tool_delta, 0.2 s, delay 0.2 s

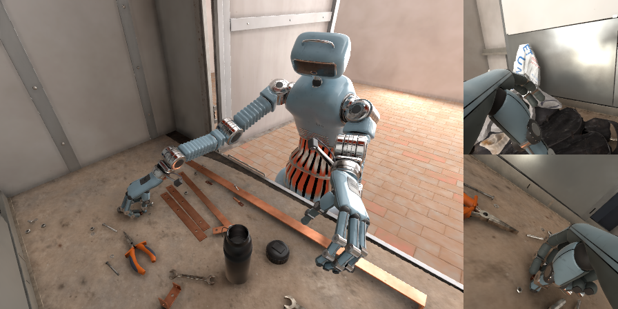R -354 652 589, 0 100 0, -90 0 -44, 7, tips 16 76 127, 26 100 127, 7 99 127, -9 63 70, -20 61 61. L 168 411 294, -59 79 -17, 1 22 98, 104, tips 16 -29 126, 25 -149 127, 6 -149 127, -11 -150 122, -28 -153 106. Camera 668, -1 56 83, 100 1 0

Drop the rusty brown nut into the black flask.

R502498487500498498498t501501500i500499500m500500500r500500500l501500500 L500500501500500500501t500500501i500500500m500499500r500500500l500500500
